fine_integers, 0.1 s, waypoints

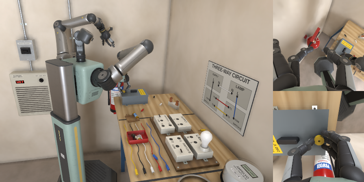R 403 -77 102, -1 0 -100, -81 58 0, 23, tips 0 -19 145, 23 16 146, 0 22 147, -23 14 146. L 503 167 448, 54 -10 -84, -16 -99 1, 27, tips 0 24 145, 23 -102 129, 0 -22 146, -23 -103 129. Base. Camera -702 -1111 721, 72 58 -38, 64 -77 2
40262,-7669,10207,14346,-27842,10,2338,0,-1921,14511,2303,1586,14574,0,2188,14686,-2303,1442,14567,50253,16728,44790,29482,-2308,8742,2735,0,2353,14481,2303,-10193,12943,0,-2152,14605,-2303,-10269,12911,0,0,0

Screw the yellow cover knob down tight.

40233,-7677,10242,6666,-30670,-100,854,0,-1401,14301,2303,1652,14493,0,1588,14486,-2303,1492,14579,50263,16737,44788,29428,-2215,8812,2720,0,2378,14491,2303,-10213,12925,0,-2162,14580,-2303,-10212,12912,-57,-58,-1
